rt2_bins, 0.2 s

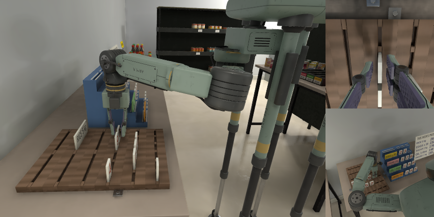R 652 128 41, 0 0 -100, -100 0 0, 24. Base. Camera 540 790 400, -6 -92 -38, -100 6 3

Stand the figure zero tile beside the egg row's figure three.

0 128 128 128 128 128 128 255 128 128 128
